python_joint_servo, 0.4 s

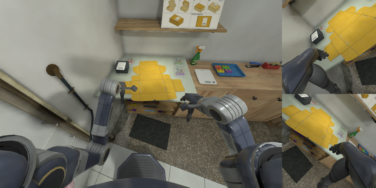R joints 78 40 -78 139 33 -102 32, 364 -226 222, 0 0 -100, 100 0 0, 96, tips 15 -12 123, 21 106 124, 4 106 125, -13 107 122, -28 104 102. L joints -8 20 -6 108 -7 -92 12, 496 125 156, 0 0 -100, -100 0 0, 96, tips 15 12 123, 21 -106 124, 4 -106 125, -13 -107 122, -28 -104 102. Torso joints 683. Base. Camera 107 1 686, 60 1 -80, 2 -100 0
right.servo_j([1.355, 0.703, -1.356, 2.427, 0.576, -1.777, 0.550])
right.gripper.move(0.096)
right.move_thumb(0.015, -0.012, 0.123)
right.move_index(0.021, 0.106, 0.124)
right.move_middle(0.004, 0.106, 0.125)
right.move_ring(-0.013, 0.107, 0.122)
right.move_little(-0.028, 0.104, 0.102)
left.servo_j([-0.144, 0.347, -0.099, 1.883, -0.115, -1.597, 0.207])
left.gripper.move(0.096)
left.move_thumb(0.015, 0.012, 0.123)
left.move_index(0.021, -0.106, 0.124)
left.move_middle(0.004, -0.106, 0.125)
left.move_ring(-0.013, -0.107, 0.122)
left.move_little(-0.028, -0.104, 0.102)
torso.move(0.683)
base.move(0.000, 0.000, 0.000)

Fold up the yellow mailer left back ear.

right.servo_j([1.352, 0.706, -1.349, 2.412, 0.583, -1.770, 0.544])
left.servo_j([-0.146, 0.357, -0.100, 1.867, -0.116, -1.597, 0.209])
base.move(0.009, -0.007, -0.004)
